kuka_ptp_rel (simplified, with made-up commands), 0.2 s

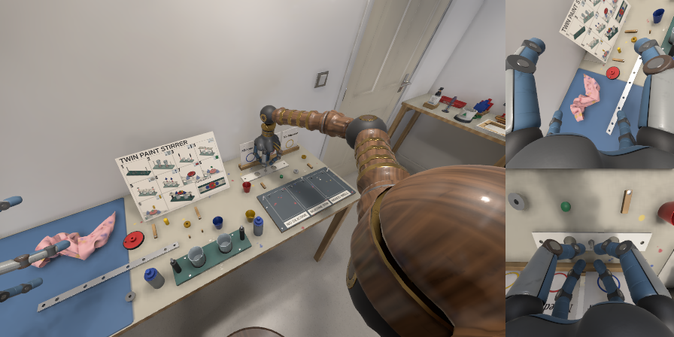R joints 53 85 -102 71 88 -76 -27, 780 -494 75, 1 -2 -100, 70 71 0, 30, tips 0 -25 179, 25 0 179, 0 25 178, -24 0 178. L joints 102 58 -79 136 -95 63 -94, 576 348 310, 66 -53 -54, -56 -82 12, 195, tips 0 110 179, 110 0 179, 0 -110 179, -110 0 179. Torso joints 345. Base. Camera 108 -40 775, 64 -35 -68, -48 -88 0

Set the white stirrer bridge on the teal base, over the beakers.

R: PTP_REL {A1 0.00, A2 -1.24, A3 -0.14, A4 -0.40, A5 -0.47, A6 0.48, A7 -0.03}
R: GRIP(20.8)
R: SET_thumb({thumb_x 0.0, thumb_y 2.5, thumb_z 0.0})
R: SET_index({index_x -2.7, index_y 0.0, index_z -0.1})
R: SET_middle({middle_x 0.0, middle_y -2.1, middle_z 0.0})
R: SET_ring({ring_x 2.2, ring_y 0.0, ring_z -0.1})
